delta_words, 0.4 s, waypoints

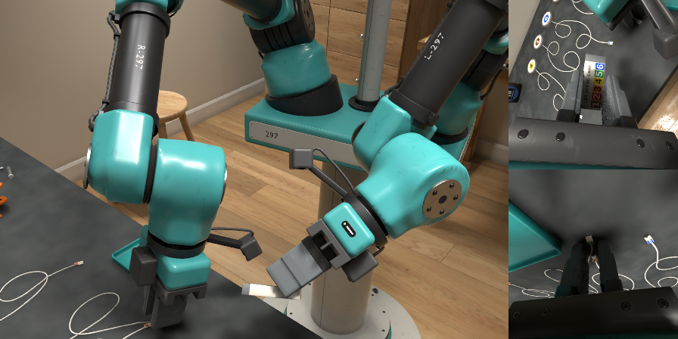R -116 490 456, -22 97 -13, 52 0 -85, 16. L 36 405 426, -81 50 -30, 16 68 72, 24. Camera 1330, 0 52 85, 100 0 0

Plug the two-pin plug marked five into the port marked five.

R down 4 L right 0 close 24
